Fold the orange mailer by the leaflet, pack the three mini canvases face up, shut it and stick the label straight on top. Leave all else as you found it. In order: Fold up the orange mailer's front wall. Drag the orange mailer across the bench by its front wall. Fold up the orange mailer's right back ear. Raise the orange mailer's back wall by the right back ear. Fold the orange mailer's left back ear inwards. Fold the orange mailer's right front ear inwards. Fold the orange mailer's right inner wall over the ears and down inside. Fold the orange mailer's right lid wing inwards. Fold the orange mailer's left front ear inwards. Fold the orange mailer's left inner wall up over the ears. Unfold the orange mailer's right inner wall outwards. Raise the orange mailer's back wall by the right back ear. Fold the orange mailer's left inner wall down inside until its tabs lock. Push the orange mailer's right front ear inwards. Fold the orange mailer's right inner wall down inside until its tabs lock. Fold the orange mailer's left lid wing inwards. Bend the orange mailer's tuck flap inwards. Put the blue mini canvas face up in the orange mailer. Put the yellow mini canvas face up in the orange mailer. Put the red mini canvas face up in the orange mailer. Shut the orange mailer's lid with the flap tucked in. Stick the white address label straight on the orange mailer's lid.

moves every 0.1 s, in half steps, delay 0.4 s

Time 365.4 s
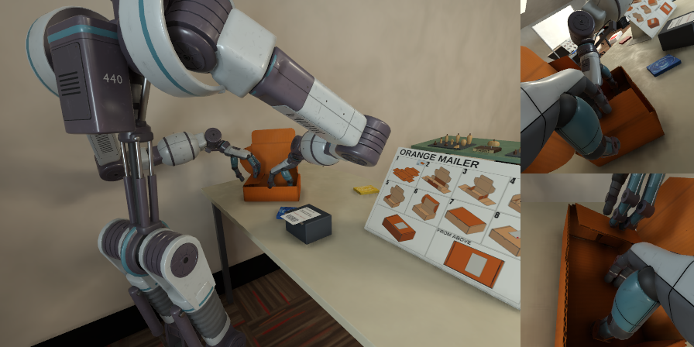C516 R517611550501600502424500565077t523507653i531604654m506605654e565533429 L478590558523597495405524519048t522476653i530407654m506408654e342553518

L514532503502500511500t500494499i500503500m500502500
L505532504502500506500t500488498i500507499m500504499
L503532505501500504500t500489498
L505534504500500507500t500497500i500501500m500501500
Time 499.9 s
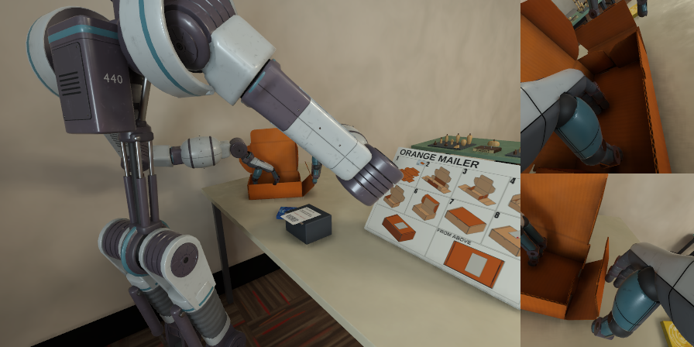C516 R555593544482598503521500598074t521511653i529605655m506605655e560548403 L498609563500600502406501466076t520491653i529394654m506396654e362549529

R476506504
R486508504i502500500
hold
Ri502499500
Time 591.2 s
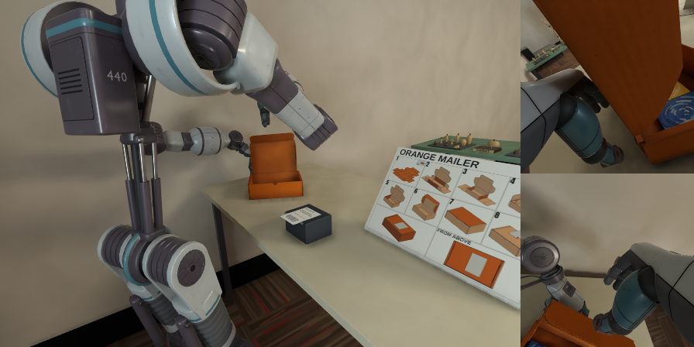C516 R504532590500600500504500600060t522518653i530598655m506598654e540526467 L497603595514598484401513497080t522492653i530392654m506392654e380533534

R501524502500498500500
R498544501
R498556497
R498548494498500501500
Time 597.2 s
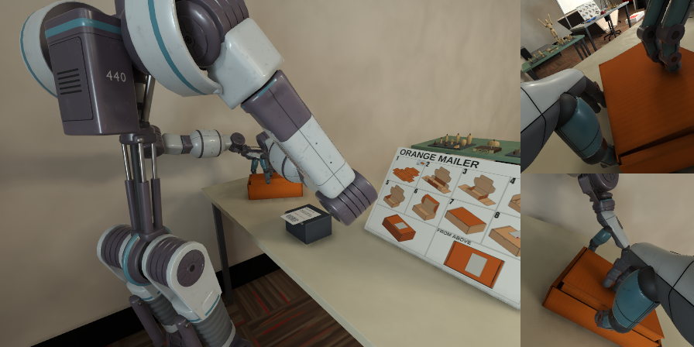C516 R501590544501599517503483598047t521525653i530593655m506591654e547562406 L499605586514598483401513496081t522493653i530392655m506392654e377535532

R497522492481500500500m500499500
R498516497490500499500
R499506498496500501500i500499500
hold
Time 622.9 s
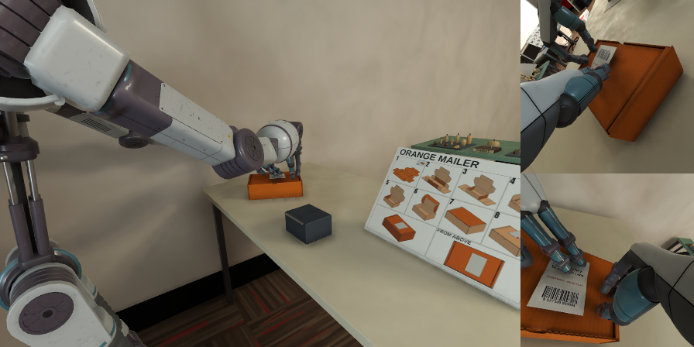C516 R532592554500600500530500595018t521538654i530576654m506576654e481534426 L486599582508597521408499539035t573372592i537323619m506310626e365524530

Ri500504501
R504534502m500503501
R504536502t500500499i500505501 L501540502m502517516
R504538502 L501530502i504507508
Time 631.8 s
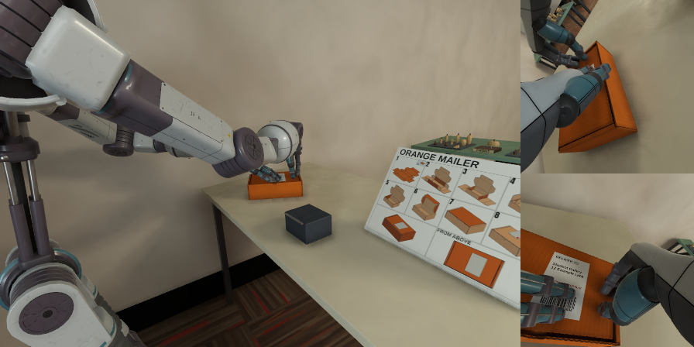C516 R532593555499600501530499595015t521540653i529574654m506577654e481533427 L480598548487597521402490485039t573372592i538319615m507306620e349531528

Li501508510m500510512
Li501507509m500512513
L493514507i501507508m500513514
L493496507m500514515
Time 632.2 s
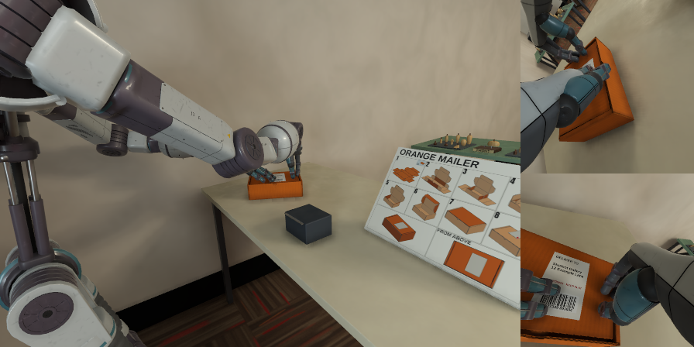C516 R532592555500600501530499595015t521540653i529574654m506577654e481534427 L475598549488597521402491485039t573372592i538320616m507306620e343530528

L493478507i501508508m500513514
L497466507
R503530493 L499460503i500500499
R502504492 L497458495i499495495m499496496
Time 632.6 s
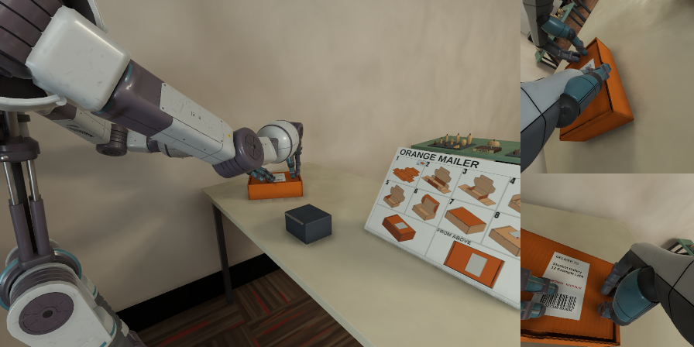C516 R532592555500600501530499595015t521540653i529574654m506577654e481534427 L475597548488597521402491485036t573372592i538322619m507309624e343530528

R501476487 L487458487498496501500i499494494m499491491
R500454481i500502500e496514486 L477446479493486490500m500491490
R494440466e491526475 L469438470491476482500m500494494
R481450434502496499500e494552444 L463444462490472481500
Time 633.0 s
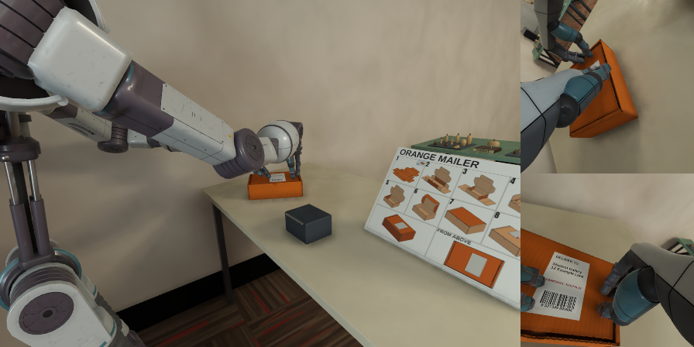C516 R532592555499600500530500595015t521540653i529574654m506577654e481534427 L473589549483596520402487484028t573372592i538328624m507321636e343527530

R477458410504492499500t500498500i500502500m500502500e501572413 L466456460490472481500
R478462400509488499500t500494500i500506500m500506500 L474460464490472478500
R480466401512486500500t500491500i500509500m500509500 L482470469489472479500
R480474411513486498500t500489500i500511500m500511500 L483482478490472481500
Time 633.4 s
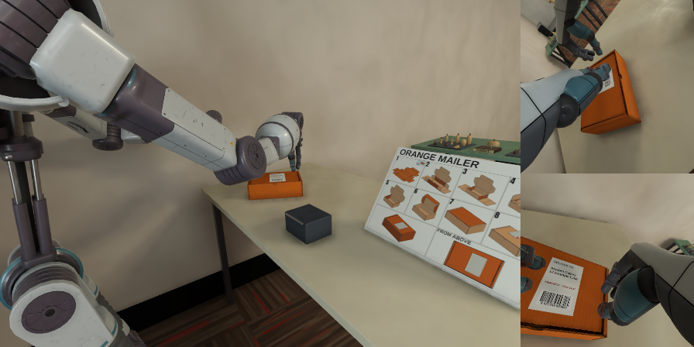C516 R532581550500600500530500595018t521539653i529577654m506577654e481538423 L469576544491598515404495474035t572372592i538323620m506310626e336524532

R482480428513486498500t500489500i500511500m500511500 L486492485492476484500e470508486
R485488445512484500500t500489500i500511500m500511500 L490502492495486492500
R490496463510486501500t501488500i500511500m500511500
R495506482506492501500t501488500i500511500m500511500 L502512499498500501500
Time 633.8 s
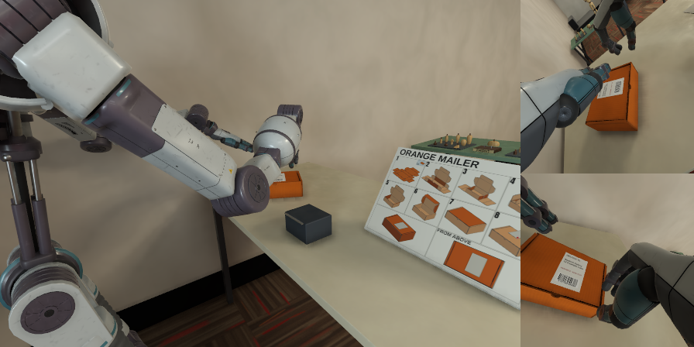C516 R528570531503600509522491597032t521532653i530584654m506584654e482552404 L465566537505600508411508455035t572372592i538323620m506310626e325525530

Rt500488500i500511500m500511500
Rt500489500i500511500m500511500
Rt500489500i500511500m500511500 L497506499
Rt500489500i500511500m500511500
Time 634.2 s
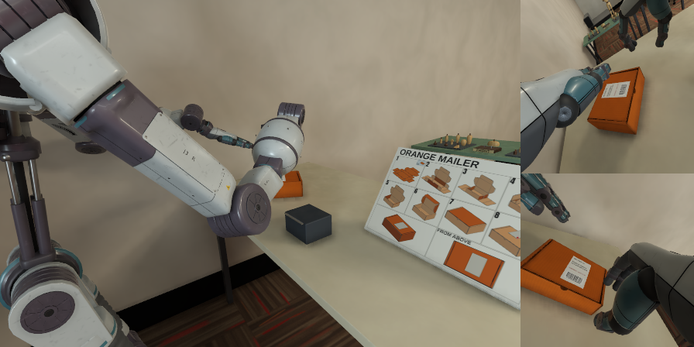C516 R526566522504598519513481597059t521518653i530598654m506598655e482559391 L464565536510599506416512447035t572372592i538323620m506310626e321526528

R499506498t500488500i500511500m500511500
Rt500488500i500511500m500511500
Rt500489499m500511500
Rt500492498i500504500m500510500
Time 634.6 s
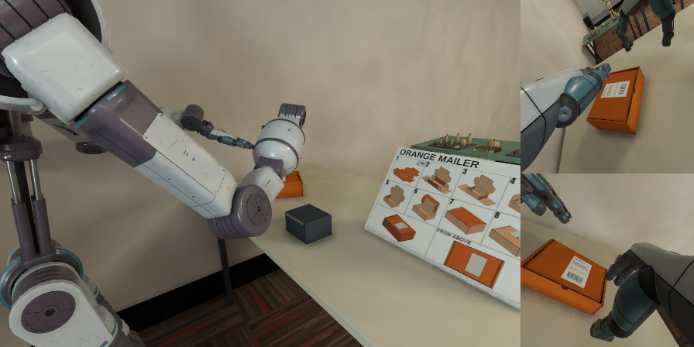C516 R526566522504598519512481597087t521505654i530612654m506612655e482560390 L464565536510599506416512447035t572372592i538323620m506310626e321526528

Ri500505499m500506500
hold
hold
hold
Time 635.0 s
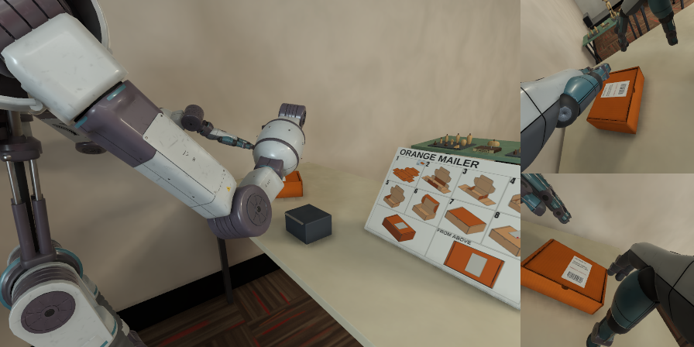C516 R526567522503598518512481597116t521489653i530625654m506626655e482560390 L464565536510599506416512447035t572372592i538323620m506310626e321526528

hold
hold
hold
hold
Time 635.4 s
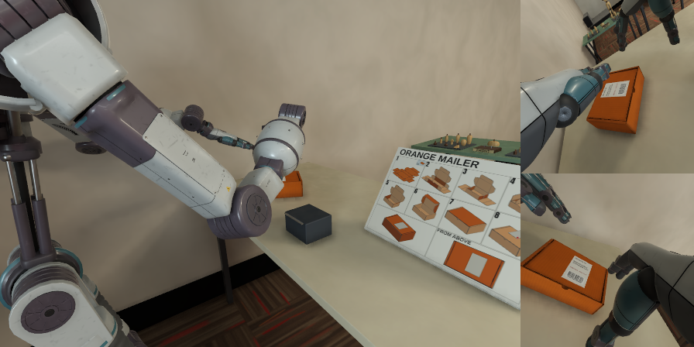C516 R526567522503598518512481597119t521487652i530630653m506630655e482560390 L464565536510599505416511447035t572372592i538323620m506310626e321526528

hold
hold
hold
hold
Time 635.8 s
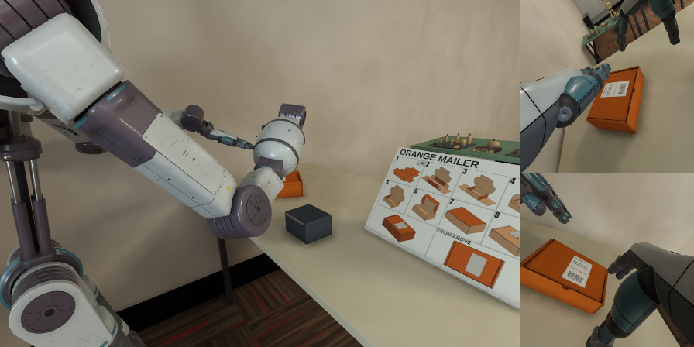C516 R526567522503598518512481597119t521487652i530630653m506630655e482560390 L464565536510599505416511447035t572372592i538323620m506310626e321526528

hold
hold
hold
hold
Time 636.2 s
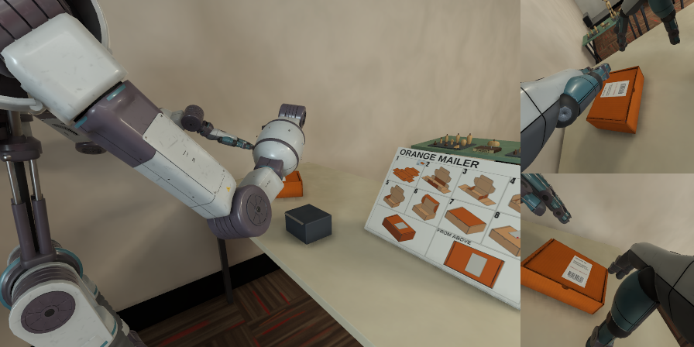C516 R526567521503598518512481597119t521487652i530630653m506630655e482560390 L464566536510599505416511447035t572372592i538323620m506310626e321526528

hold
hold
hold
hold
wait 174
done
